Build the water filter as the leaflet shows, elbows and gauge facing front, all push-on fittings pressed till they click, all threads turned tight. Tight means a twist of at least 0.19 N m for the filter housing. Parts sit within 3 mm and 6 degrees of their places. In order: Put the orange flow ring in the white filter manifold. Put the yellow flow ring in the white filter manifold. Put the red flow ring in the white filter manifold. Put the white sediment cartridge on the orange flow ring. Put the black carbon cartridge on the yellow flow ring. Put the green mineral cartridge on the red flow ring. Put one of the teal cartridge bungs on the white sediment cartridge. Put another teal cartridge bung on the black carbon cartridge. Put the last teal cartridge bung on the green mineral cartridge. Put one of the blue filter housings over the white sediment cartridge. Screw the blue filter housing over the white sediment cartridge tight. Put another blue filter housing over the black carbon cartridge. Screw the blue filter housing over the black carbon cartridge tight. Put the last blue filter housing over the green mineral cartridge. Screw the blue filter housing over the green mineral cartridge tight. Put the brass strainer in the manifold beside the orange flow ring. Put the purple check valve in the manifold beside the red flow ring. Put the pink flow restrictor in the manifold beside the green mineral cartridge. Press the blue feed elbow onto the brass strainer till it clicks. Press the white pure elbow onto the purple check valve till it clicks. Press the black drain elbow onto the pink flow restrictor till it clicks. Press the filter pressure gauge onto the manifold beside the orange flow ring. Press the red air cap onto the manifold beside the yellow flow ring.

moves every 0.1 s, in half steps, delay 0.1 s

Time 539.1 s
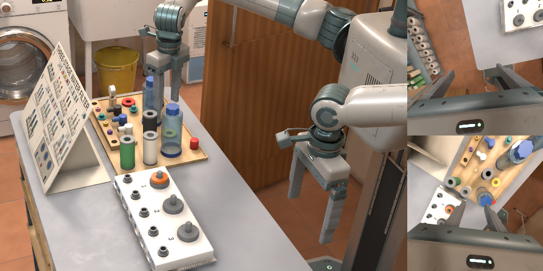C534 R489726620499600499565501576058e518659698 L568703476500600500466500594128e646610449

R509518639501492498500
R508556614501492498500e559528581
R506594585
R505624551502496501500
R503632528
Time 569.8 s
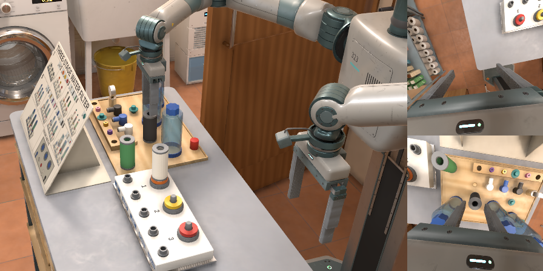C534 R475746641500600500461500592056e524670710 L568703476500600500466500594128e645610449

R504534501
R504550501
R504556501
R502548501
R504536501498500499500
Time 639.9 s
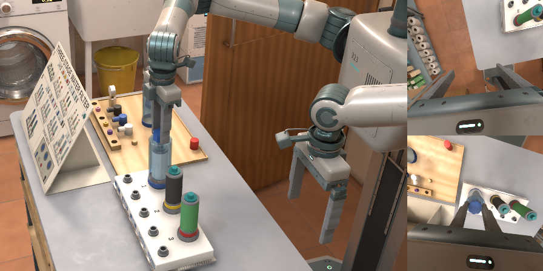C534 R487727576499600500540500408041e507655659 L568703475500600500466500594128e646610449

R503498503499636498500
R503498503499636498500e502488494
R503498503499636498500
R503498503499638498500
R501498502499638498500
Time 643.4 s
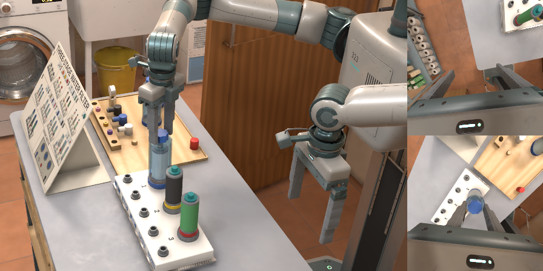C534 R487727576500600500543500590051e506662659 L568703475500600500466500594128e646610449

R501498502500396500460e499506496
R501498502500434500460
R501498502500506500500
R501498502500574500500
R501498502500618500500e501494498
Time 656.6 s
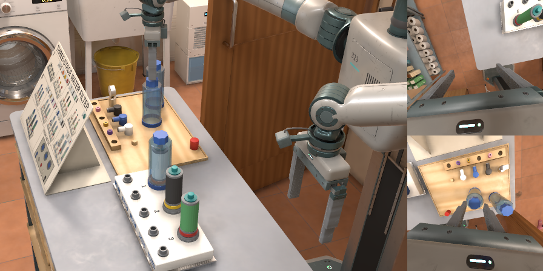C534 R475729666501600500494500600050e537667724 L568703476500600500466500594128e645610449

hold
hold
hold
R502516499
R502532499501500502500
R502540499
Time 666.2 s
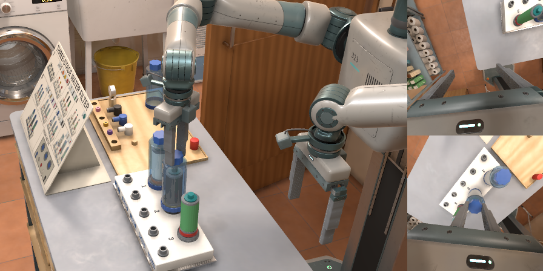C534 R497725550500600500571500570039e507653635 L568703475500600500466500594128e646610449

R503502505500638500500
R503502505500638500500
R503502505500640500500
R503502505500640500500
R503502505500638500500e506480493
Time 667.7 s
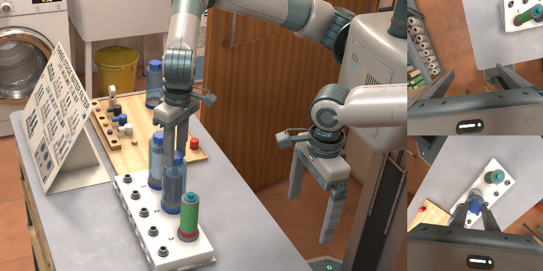C534 R497726551500600500435500424039e511639633 L568703475500600500466500594128e646610449

R503502503500592500500
hold
R503502503500516500500
hold
hold
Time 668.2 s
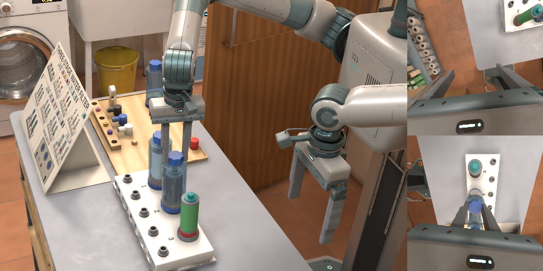C534 R497726551500600500403500476039e513635632 L568703475500600500466500594128e646610449

hold
R501498502
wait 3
R503500503500480500512
R503502503500456500500
R503502503500420500500
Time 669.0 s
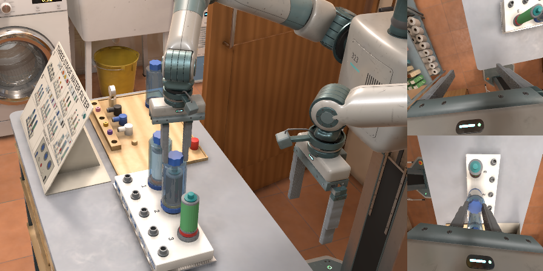C534 R498726551500600500406500466051e513636632 L568703475500600500466500594128e646610449

R501500502500392500500
R501500504500374500500
R501498502500368500500
R501500504500366500500
R501498502500366500500
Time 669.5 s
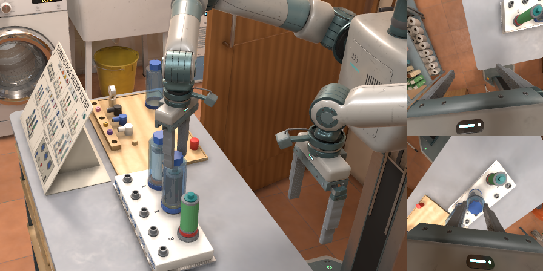C534 R498726551500600500469500405051e510643633 L568703475500600500466500594128e646610449

R501498502500368500500e493524502
R501498502500368500500
R501498502500366500500
R503500503500366500500
R501498504500366500500
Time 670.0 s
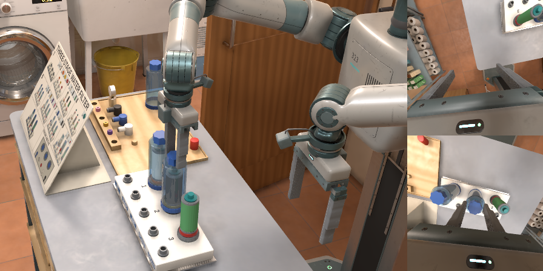C534 R497726551500600501565501424051e509648634 L568703475500600500466500594128e646610449

R501498502500366500500
R501498502500366500500e496520499
R501498502500368500500
R503498503500368500500
R503498503500366500500
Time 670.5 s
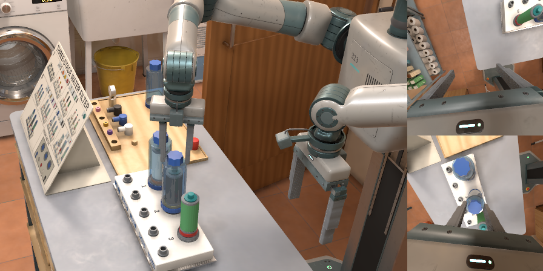C534 R498726551499600500599501516051e508652635 L568703475500600500466500594128e646610449

R501498502500366500500
R501498502501366498500e497518495
R501500504501368498500
R501500502500366500500
R501498502500366500500
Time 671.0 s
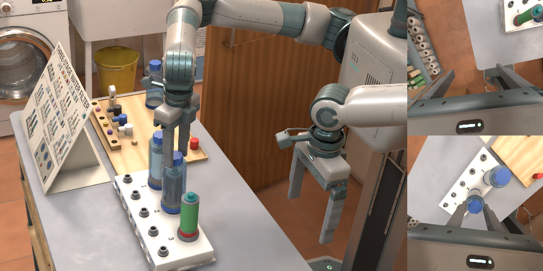C534 R498726551500600500538500593051e507656636 L568703475500600500466500594128e646610449

R501498502500372500460
R501498504500398500460e499506496
R501498504500436500460
R501500504500506500500
R501500504500574500500
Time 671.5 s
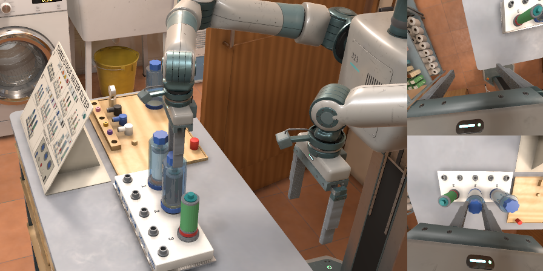C534 R498726551500600500475500597041e507657636 L568703475500600500466500594128e646610449

R501500504500618500500
R501500504500634500500
R501500504500638500500
R501500504500638500500e504484495
R503500505500638500500
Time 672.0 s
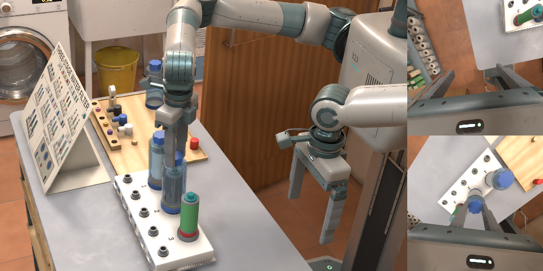C534 R497726550500600500566500576041e507655635 L568703475500600500466500594128e646610449

R503500505500638500500
R503500505500638500500
R503500505500638500500
R503500505500638500500
R503500505500638500500e505480495
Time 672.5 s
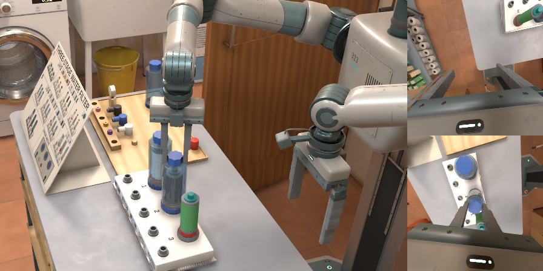C534 R497727550500600500598500481041e508651635 L568703475500600500466500594128e646610449

R503500505500638500500
R505500505500638500500
R505500505500638500500
R505500505500638500500
R505500505500640500500
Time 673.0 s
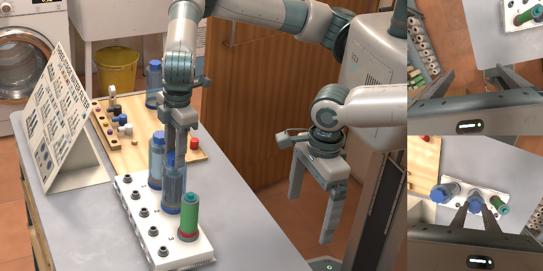C534 R497727550500600500532500405041e509647634 L568703475500600500466500594128e646610449

R505500505500642500500e509474490
R505500504500644500500
R505500504500644500500
R505500504500644500500
R505500504500644500500
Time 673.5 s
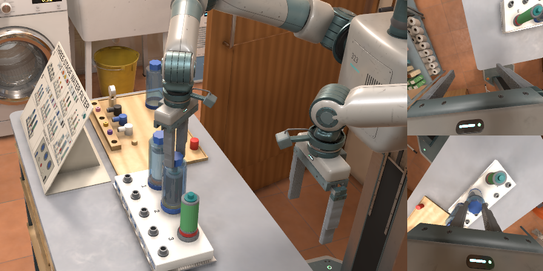C534 R497727551500600500431500427041e511640633 L568703475500600500466500594128e646610449

R503500503500630500500
R503500503500586500500
R503500503500542500500
hold
hold
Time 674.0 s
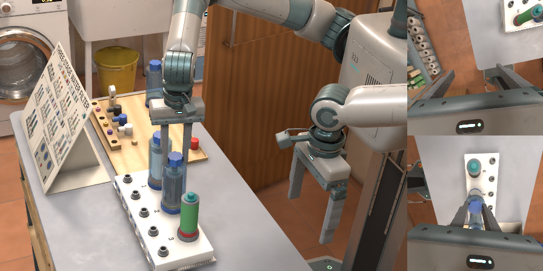C534 R497727551500600500402500479041e512637632 L568703475500600500466500594128e646610449

hold
R503500503500480500510
R503500503500458500500
R503500503500422500500
R501496502499394502500
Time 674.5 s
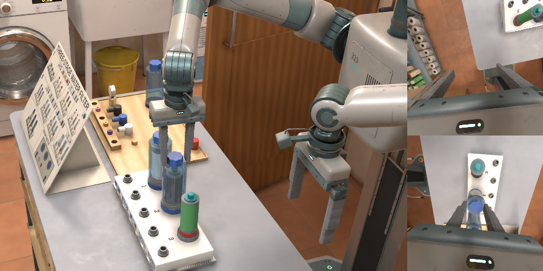C534 R498727551500600500409500458051e512639632 L568703475500600500466500594128e646610449

R501498502500374500500
R501498502500368500500e491526502
R501498502500366500500
R501498502500366500500
R501498502500366500500
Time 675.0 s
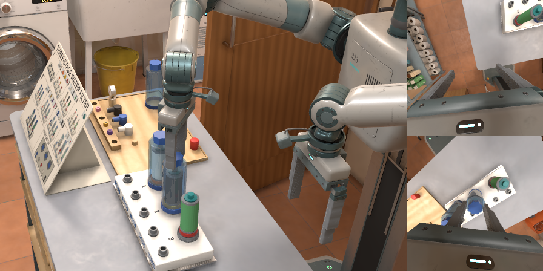C534 R498727551500600500486500401051e510644634 L568703475500600500466500594128e646610449

R501498504500368500500
R501498504500368500500
R501498502500366500500
R501498502500366500500e496518499
R501500502500366500500
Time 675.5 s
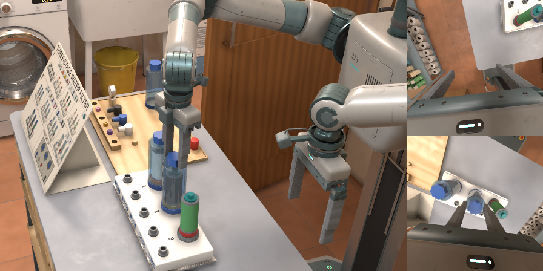C534 R498727551500600501577500436051e508649635 L568703475500600500466500594128e646610449

R501498502500366500500
R501498502500366500500
R501498502500366500500
R501500502500368500500
R501498502500368500500
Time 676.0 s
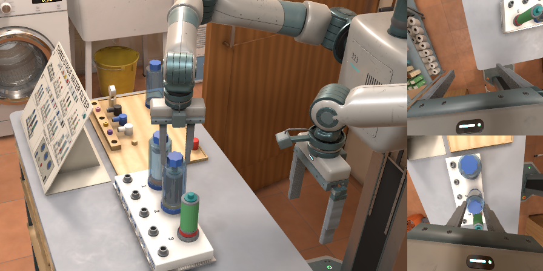C534 R497727551499600500597501523051e508653635 L568703475500600500466500594128e646610449

R503498503500368500500e498512499
R501498504500366500500
R501498504500366500500
R501498502500366500500
R501498502500372500460
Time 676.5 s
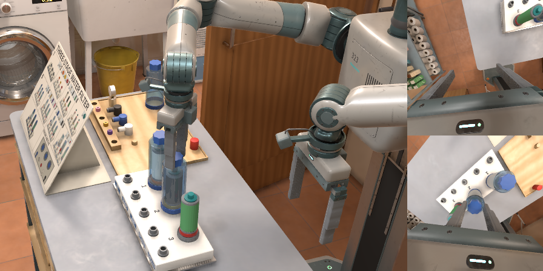C534 R498727551499600500531500595051e507656636 L568703475500600500466500594128e646610449

R501500502502396501460
R501498502502436501460
R501498502500508500500
R501498502500574500500e502494494
R501500504500618500460
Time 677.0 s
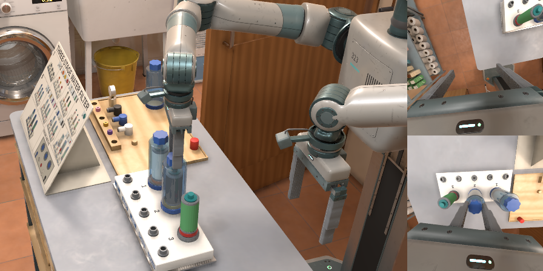C534 R498727551500600500485500599041e507658635 L568703475500600500466500594128e646610449

R501500504498632499500
R501500504498636499500e502484499
R501500504500638500500
R503500505499638502500
R503500505499638502500
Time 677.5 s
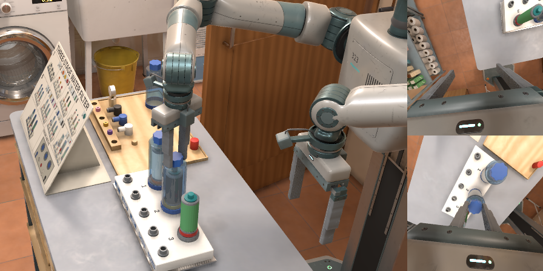C534 R497727550500600500582500557041e507654635 L568703475500600500466500594128e646610449

R503500505499636502500
R503500505499636502500
R503500505499636502500
R503500505499638502500e505480495
R503500505499638502500
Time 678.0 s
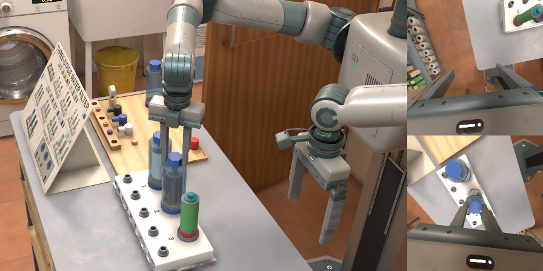C534 R497728550500600500590500457041e508651635 L568703475500600500466500594128e646610449

R503500505499638502500
R503500505499636502500
R505500505499636502500
R505500505501638502500
R505500505501640502500e508476488
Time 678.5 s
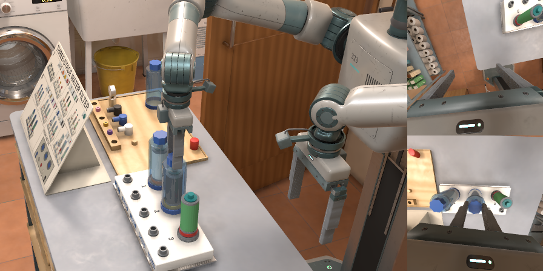C534 R497728550500600500508500400041e509647634 L568703475500600500466500594128e646610449

R505500505502642501500
R505500504502642501500
R505500504502644501500e513468485
R505500504502644501500
R503500503500630500500
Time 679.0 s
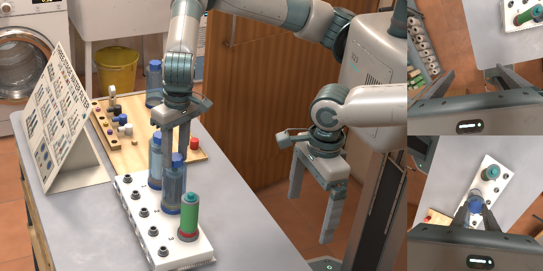C534 R497728551500600500415500448041e511640633 L568703476500600500466500594128e646610449

R503498503500586500500
hold
R503498503
hold
hold
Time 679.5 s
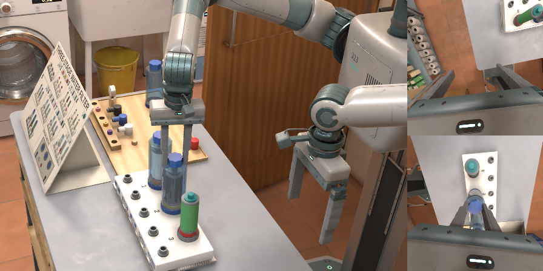C534 R497728551500600500402500483041e512637632 L568703475500600500466500594128e646610449

R503498503500480500510
R503498503502456501500
R503498503502422501500
R501498502500394500500
R499500504500376500500
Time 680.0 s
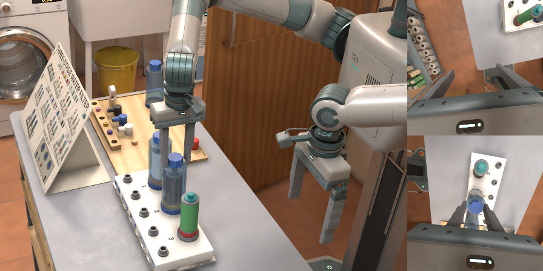C534 R498728551500600500412500453051e512639632 L569703475500600500466500594128e646610449

R499500504500368500500
R501498502500366500500
R501498502500366500500
R501498502500366500500
R501498502500366500500e494522498
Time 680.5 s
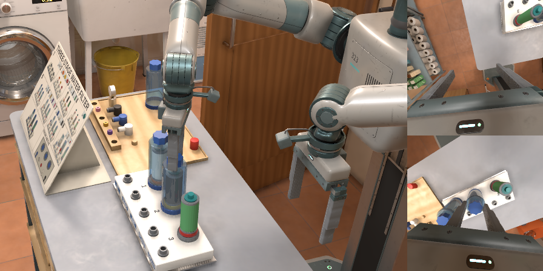C534 R497728551500600500492500400051e509645634 L568703475500600500466500594128e646610449

R501498502500368500500
R501498502500368500500
R503500505500366500500
R501498502500366500500
R501498502500366500500
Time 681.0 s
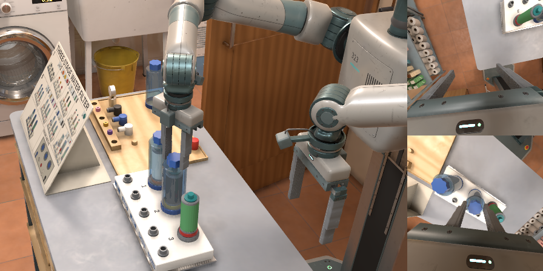C534 R498728551500600500581500442051e508650635 L568703475500600500466500594128e646610449

R501498502500366500500e497518497
R501500502500366500500
R501498502500366500500
R503498503500368500500
R501498502500368500500
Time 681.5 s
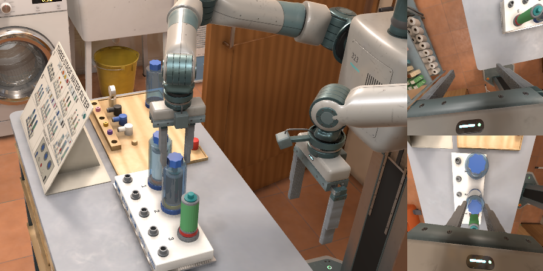C534 R498728551500600500588500548051e507655635 L568703475500600500466500594128e646610449

R501498502500368500500
R501498504500366500500e499510498
R501498504500366500500
R501498502502370501460
R503498503502396501460
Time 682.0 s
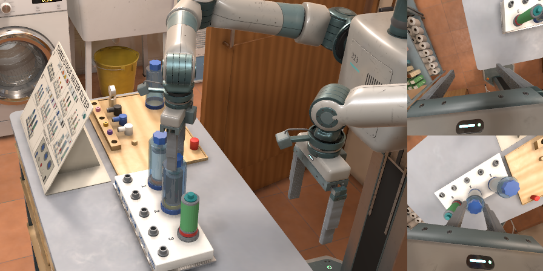C534 R497728551500600500505500600046e507657636 L568703475500600500466500594128e646610449

R501498502500436500460
R503500505500508500490
R503500505500574500490
R503500505500618500490
R503500505500636500500
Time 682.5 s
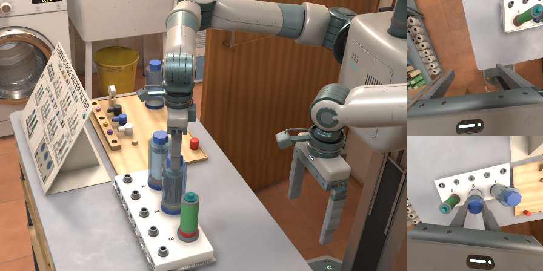C534 R497728550500600500515500599041e507658636 L568703475500600500466500594128e646610449

R503500505500640500500e503486497
R503500505500640500500
R503500505500640500500
R503500505500640500500
R503500505500640500500e504484495
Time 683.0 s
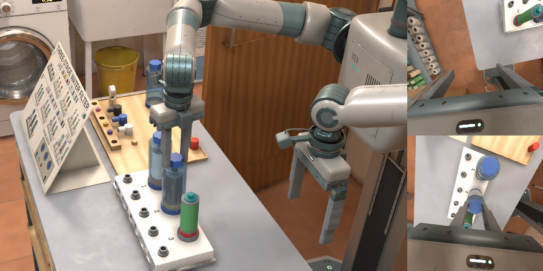C534 R497728550500600500593500536041e507654635 L568703475500600500466500594128e646610449

R503500505500640500500
R503500505500640500500
R503500505500640500500
R503500505499640502500
R503500505499640502500e506480493
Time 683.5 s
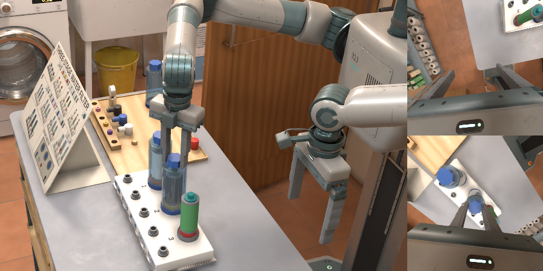C534 R497728550500600500577500436041e508651635 L568703475500600500466500594128e646610449

R503500505499640502500
R503500505499640502500
R503500505499640502500
R503500505499640502500
R503500505499640502500e508472492
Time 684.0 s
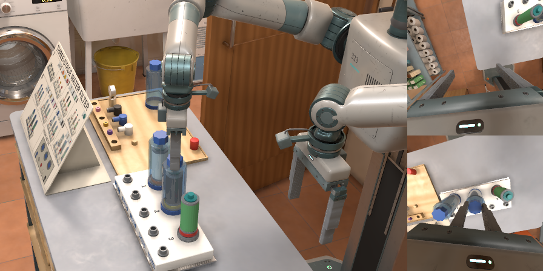C534 R497728551500600500483500402041e509646634 L568703475500600500466500594128e646610449

R503500503499632502500
R503500503499594502500
hold
hold
hold
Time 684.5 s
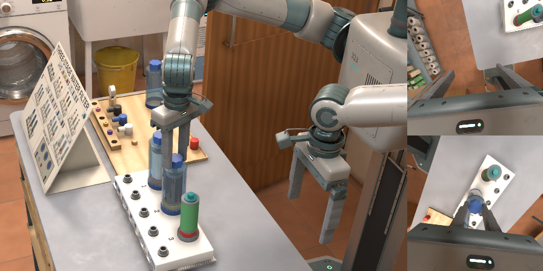C534 R497728551500600500429500429041e510642633 L568703475500600500466500594128e646610449

hold
R503500503499524502500
R503500503499540502500
R503500503499538502500
hold
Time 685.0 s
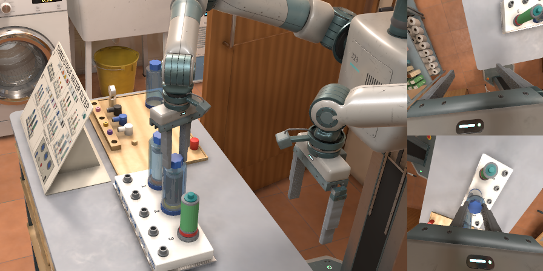C534 R497729551500600500419500441041e511641633 L568703475500600500466500594128e646610449

hold
hold
hold
R501498502500500500500
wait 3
R501498502500500500510
hold
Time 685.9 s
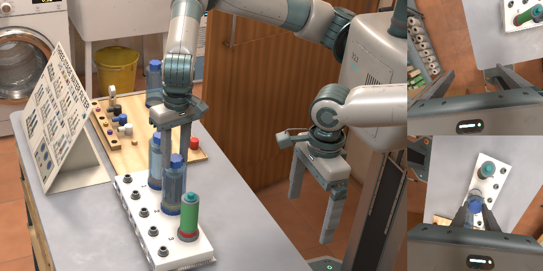C534 R497729551500600500418500443046e511641633 L568703475500600500466500594128e646610449

hold
hold
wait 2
R503468505499502502500
R502438509499500502500
R492416535499480502500
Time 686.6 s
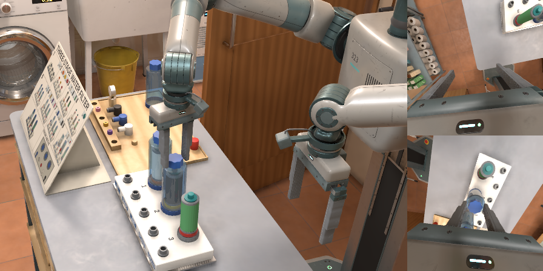C534 R497724551500600500417500444051e511639634 L568703475500600500466500594128e646610449

R481418567500456500500
R466442607500430500500
R457472631501412498500
R453492647502402501500
R454498651502398501500
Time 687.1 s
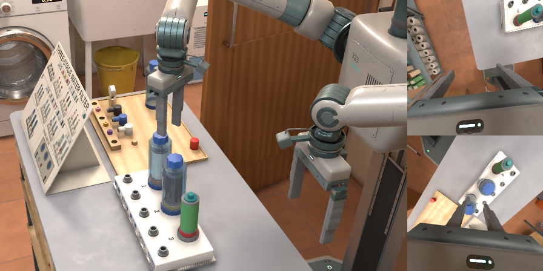C534 R490713573500600500456499410051e511637655 L568703476500600500466500594128e645610449

R458500650502396501500
R460502651502396499500e515532625
R464504652502396501500e523532620
R466506652500396500500e530532618
R470506654500394500500
